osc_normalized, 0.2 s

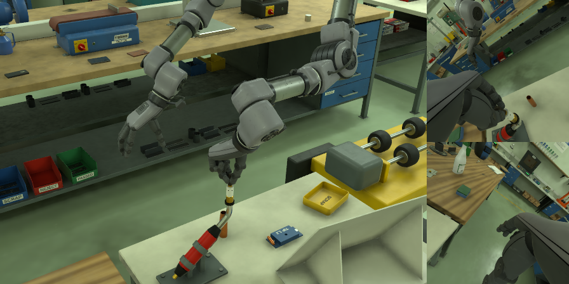R 617 85 984, 0 0 -100, 100 0 0, 96, tips 15 -12 123, 26 105 124, 5 106 125, -16 106 122, -40 102 103. L 506 402 1031, -1 1 -100, -28 96 1, 0, tips 14 -39 124, 21 -55 125, 5 -49 123, -11 -40 62, -27 -38 56. Camera 1009 1249 1685, -41 -77 -49, -88 47 0

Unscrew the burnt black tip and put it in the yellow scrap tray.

[0.000, 0.001, 0.000, 0.000, 0.000, 0.000, -1.00, 0.000, 0.000, 0.000, 0.000, 0.000, 0.000, 0.000, 0.000, 0.000, 0.000, 0.000, 0.000, 0.000, 0.000, 0.000, 0.000, -0.004, 0.000, 0.003, -0.008, 0.668, 1.00, 0.005, -0.020, -0.007, 0.000, 0.007, -0.001, 0.000, 0.011, -0.007, 0.000, 0.000, -0.010, 0.000, 0.000, 0.000]
